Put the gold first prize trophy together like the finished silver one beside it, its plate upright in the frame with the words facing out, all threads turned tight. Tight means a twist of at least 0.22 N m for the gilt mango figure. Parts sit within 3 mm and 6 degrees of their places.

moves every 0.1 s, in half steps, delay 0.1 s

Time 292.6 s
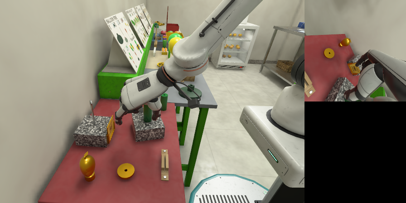C531 R492595375492592539404504473070t522504677i522627678m509562606r486557594l470556584e595456365

R591526478503466481500t500512500i500488500
R592534495503470479500t500510500i500488500
R592542513501474479500t500510500i500489500
R586546529498480478500t500510500i500495500
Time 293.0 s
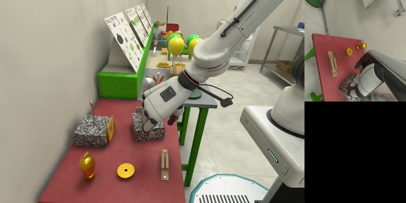C531 R512600371494591541415517450047t522519677i522611678m509562606r486557594l470556584e605453365

R579546548496486478500t500499500
R572546562495490481500t500502499i500493499m500500498r500500499l500500499
R562542573494494483500t500503500i500498500m500500499r500500501l500500501
R554538581495496487500t500505500i500497500r499500500l500499500
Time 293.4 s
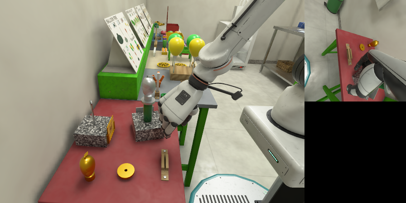C531 R528608381502592538424527441038t522524676i522604678m509562605r486557593l470556584e606453368

R544528588494498493500t500501500i500502500m500500501r500500501l500500501
R539520595496500499500t499500500
R528508598498500507500
R517500599500498515500
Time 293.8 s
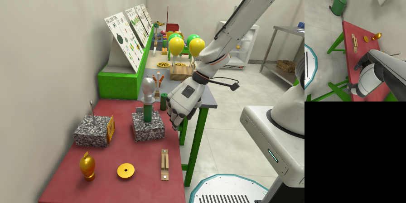C531 R537613400503594533426525437036t521526676i522606678m509562605r486557594l470556585e602454376

R507490591506496523500
R500482587512494532500
R494476572518492537500
R486474566523490540500
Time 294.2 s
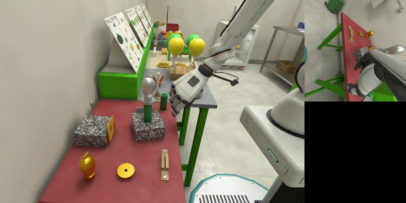C531 R537611420482591536425511435036t521527676i522606678m509562605r486557594l470556585e604455384

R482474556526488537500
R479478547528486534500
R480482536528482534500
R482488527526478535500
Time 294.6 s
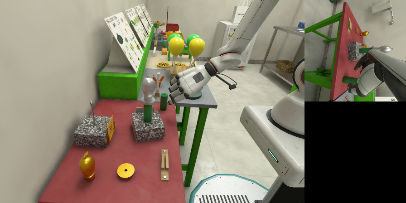C531 R531604432454575548430503428036t521527676i522606678m509562605r486557594l470556585e605457391

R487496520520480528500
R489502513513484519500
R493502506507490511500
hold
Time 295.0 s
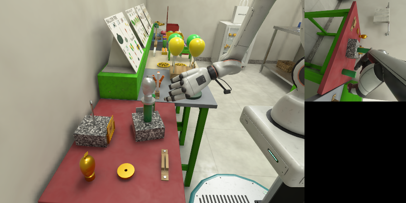C531 R527603436435559548440500420036t521527676i522606678m509562605r486557594l470556585e602462403

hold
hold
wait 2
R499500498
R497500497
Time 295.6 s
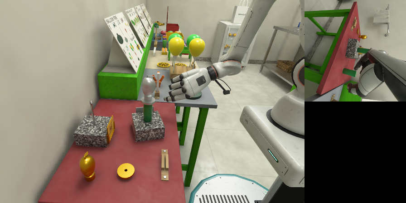C531 R527603436434558548441500419036t521527676i522606678m509562605r486557594l470556585e602463404

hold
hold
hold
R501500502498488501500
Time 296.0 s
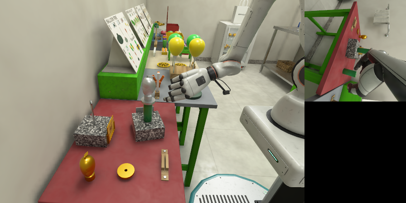C531 R527603436434558548441500419036t521527676i522606678m509562605r486557594l470556585e601463404

R498500507496476501500
R486498516496466501500
R471498522496458501500
R460498521500454500500
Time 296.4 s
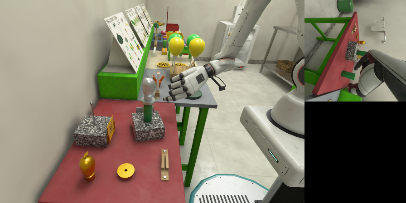C531 R524603437426558533458498409036t521527676i522606678m509562605r486557594l470556585e601466409

R455498516502452499500
R451498509502454501500
R454500506502458501500
R466502503502466501500
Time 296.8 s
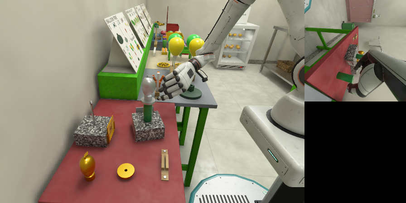C531 R513603438418557505493499400036t521527676i522606678m509562605r486557594l470556585e594474418

R478502502502478501500
R490502501502490499500
hold
R501498498
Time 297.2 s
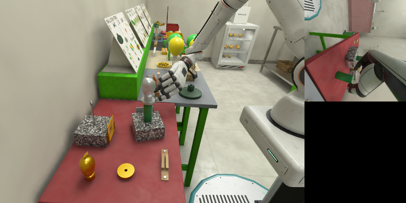C531 R509604438419558494507500400036t521527676i522606678m509562605r486557594l470556585e588480421

R501498498501500502500
hold
hold
R487508497t500503500i499498500
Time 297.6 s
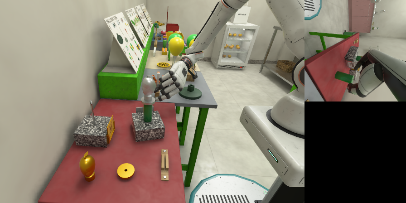C531 R509603438418557494507500400036t521527676i522606678m509562605r486557594l470556585e589480421

R472516497t500505500i499496500
R467522494t500505500
R470520495t500504500i500496500
R479514497t500504500i500496500
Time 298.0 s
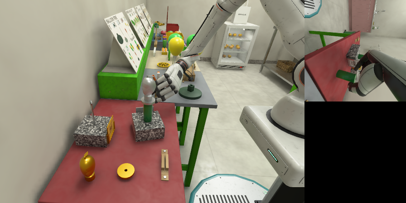C531 R504608438418557494508500400030t521531676i521603678m509561605r486557594l470556585e585483422

R485508498t500504500i500496500
Rt500504500i500496500
Rt500504500i500496500
R502498499t500504500i500496500
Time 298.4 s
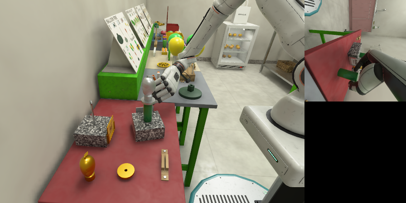C531 R501609437418557494507500400023t521536677i522599678m509561605r486557594l470556585e583485423

Rt500504500i500495500
Rt500504500
Rt500504500i499495500
Rt500501500i500495500
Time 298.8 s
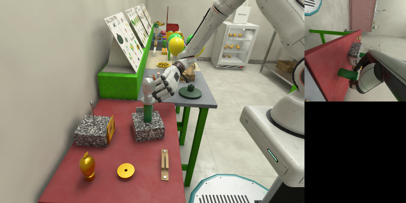C531 R501609438418557494507500400016t521540677i522595678m509561605r486557594l470556585e583485423

Rt500502499i500497499r500500499
Rt501509498i501492498m500500497r500500497l501500497
Rt502516496i502486496m500500495r500500496l501500496
R499494498t501518495i502484495r500500496l501501496
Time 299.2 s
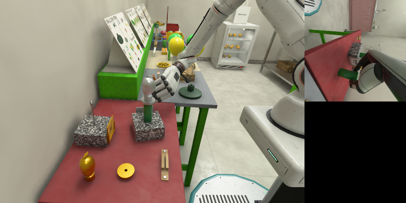C531 R501609438418557494507500400015t521541676i522593678m509562604r486557592l470556583e583485423

R493474496t501518495i502483495m500500495r500500496l501501496
R481452490500498500500m500500496r500500496l501501496
R460438481500494500500m500500496r500501496
R438434475502490501500m500500496r500501496l500501497
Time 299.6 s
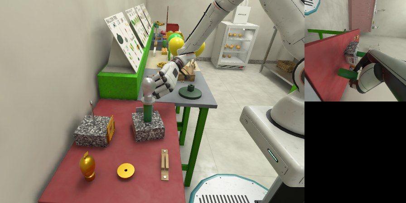C531 R497603436418557493508500400014t521542676i522592678m509562597r486557587l471557578e583482421

R426436470503486503500m500500496r499501496l500501497
R421438467503486503500m500500496r499501496l500501497
R422440462503486503500m500501496l500501497
R427442457501486504500r500502498l500501498
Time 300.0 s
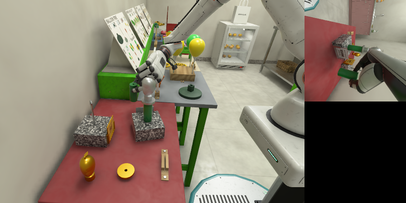C531 R481589429419557487518502402014t521542676i521592678m509562592r486558582l470558574e578479413

R431442450501486504500m500502498r500502498
R434444445501488504500
R438444438499486504500m500501499r499502499l500500499
R443444430499486504500
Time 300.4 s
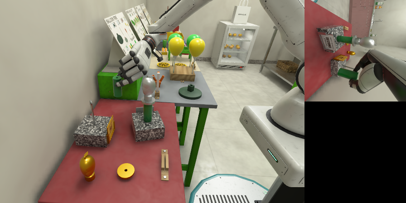C531 R465577418420556479528504404015t521542676i521592678m509564589r486560580l469559573e573479407

R447446425499486502500
R455450421499486502500
R458460420498486501500
R461466421498488501500
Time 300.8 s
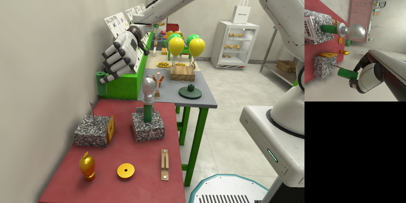C531 R454566401422556470538503407015t521542676i521592678m509564589r485561580l469559572e568479401

R469484436497490497500
R480498456495494495500
R493504479
R500500494498498501500
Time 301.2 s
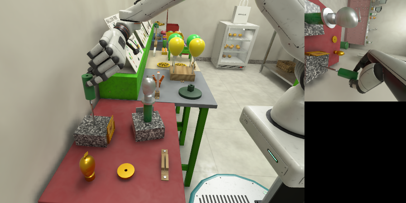C531 R448564388426558465543500410015t521542676i521592678m509564589r485561580l469559572e563481396

hold
hold
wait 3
R504496501
hold
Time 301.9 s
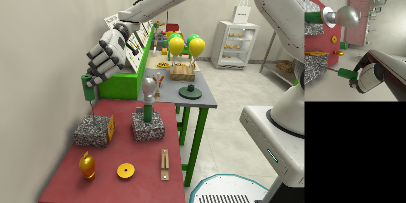C531 R448564388427557464544500410015t521542676i521592678m509564589r485561580l469559572e563481396

hold
hold
hold
R500502500
R498506501
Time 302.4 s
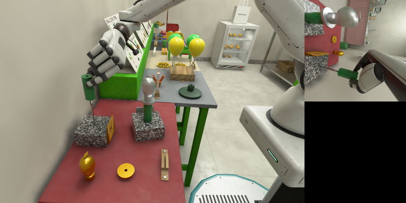C531 R448564388426557464544500410015t521542676i521592678m509564589r485561580l469559572e563481396

R499510498
R501510498
R502510499
R502508499
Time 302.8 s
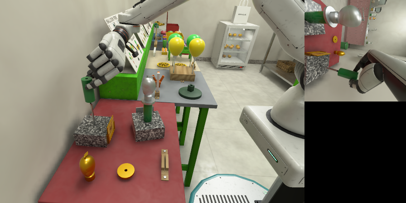C531 R448566388427557464544500410015t521542676i521592678m509564589r485561580l469559572e562482396

R502508499
R504504499
hold
hold
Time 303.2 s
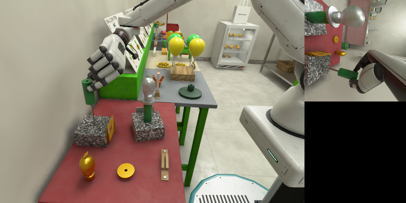C531 R448568388427557464544500410015t521542676i521592678m509564589r485561580l469559572e561483397

Rt500517495
R502500499
R502516499
R502540499
R500558500
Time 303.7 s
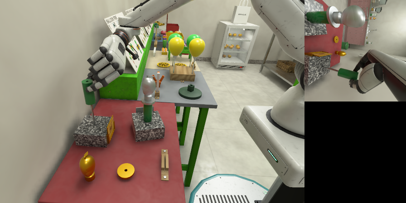C531 R448570388427557464544500410015t520542676i521592678m509564589r485561580l469559572e561483397

R502574499
R502568499
R502564499
R502560499
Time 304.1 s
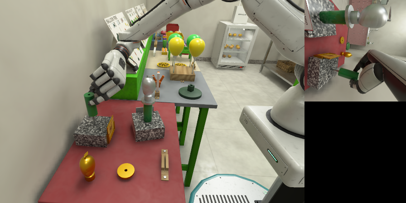C531 R448584388427557463544500410015t519543676i521592678m509564589r485561580l469559572e557489399

R500548500
R500526500
Rt503516496
hold
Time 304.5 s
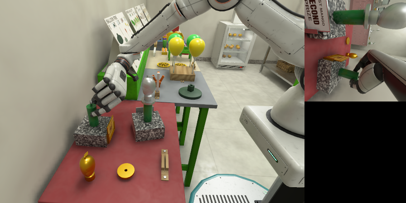C531 R448595388426557463544500410014t519543676i521592678m509564589r485561580l469559572e554495401

hold
Rt502514496i502486496
Rt501506499i501494499
Rt500499500i500501500
R501498498
Rt500498500i500501500
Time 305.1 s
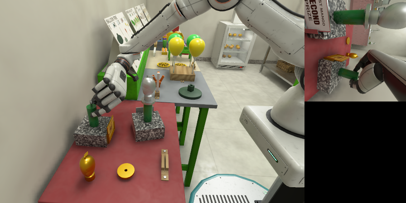C531 R448595388426557464544500410016t520542676i521594678m509564589r485561580l469559572e554495401

R504496499t500498500i500502500
R519480508t500495500i500504500m500500501r500500501l500500501
R532460512501502502500t501489500i500510500m500499507r500500504l500499502
R528432505502504508500t501484500i500514500m500499508r500499506l501497507
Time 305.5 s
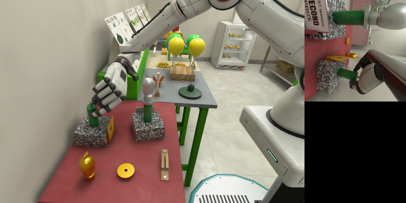C531 R449593388426557464544500410021t520539676i521597678m509564589r485561580l468559572e555493401

R516412490505504511500t501482500i500517500m500500508r500496509l501498504
R510402477505504513500i500511500m500500508r500497507l501498507
R512404466505502513500m500499507r500500503l501499506
R519412456504504514500m499499505r500500503l501499506
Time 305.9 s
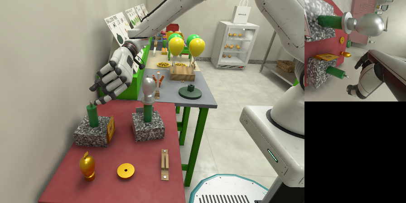C531 R453575388421552468540506409049t521519676i521615678m509563600r486557589l469556579e565479396

R533426446502506514500r500500503
R555458434499508511500
R571492430498510507500m500500501r500499502
R574524435494512502500
